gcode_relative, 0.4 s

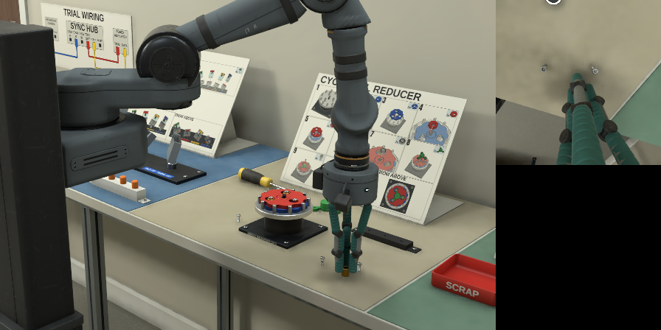R 409 -334 24, 0 0 -100, 94 -33 0, 14. Base. Camera -650 -1079 655, 69 65 -32, 69 -72 1

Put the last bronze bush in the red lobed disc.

G91 G1 X4.9 Y11.5 Z33.9 A0.0 B0.0 C2.0 S8.5
